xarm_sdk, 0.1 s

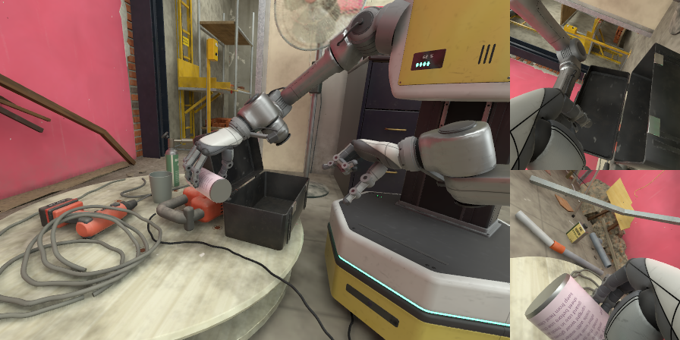R 573 -320 382, 19 -23 -95, 98 8 17, 53, tips 12 10 134, 25 80 135, 6 81 135, -11 79 132. L 337 -98 410, 43 -52 -74, 32 85 -42, 73, tips 9 10 133, 16 -111 135, 6 -47 81, -11 -43 71. Camera 808 226 579, -56 -79 -27, -82 57 4
right.set_servo_cartesian([572.8, -320.0, 381.9, 169.7, 14.0, 91.9])
right.set_gripper_position(439)
right.move_thumb(12.0, 10.5, 134.1)
right.move_index(24.8, 79.8, 135.3)
right.move_middle(6.3, 80.5, 135.0)
right.move_ring(-11.1, 79.3, 131.5)
left.set_servo_cartesian([336.8, -97.7, 410.4, -150.6, 32.3, 176.0])
left.set_gripper_position(596)
left.move_thumb(8.8, 9.9, 133.0)
left.move_index(16.1, -111.2, 134.6)
left.move_middle(6.5, -47.0, 80.7)
left.move_ring(-11.0, -43.3, 71.2)

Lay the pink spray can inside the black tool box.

right.set_servo_cartesian([536.4, -283.7, 375.1, 165.4, 12.9, 85.4])
right.set_gripper_position(316)
right.move_thumb(13.0, 44.6, 128.0)
right.move_index(23.8, 61.6, 131.0)
right.move_middle(6.1, 69.6, 131.4)
right.move_ring(-11.1, 76.3, 131.4)
left.set_servo_cartesian([343.5, -44.2, 399.5, -150.1, 30.5, 176.7])
left.set_gripper_position(598)
left.move_thumb(9.0, 10.1, 133.4)
left.move_index(16.0, -112.5, 134.4)
left.move_middle(6.5, -47.0, 80.6)
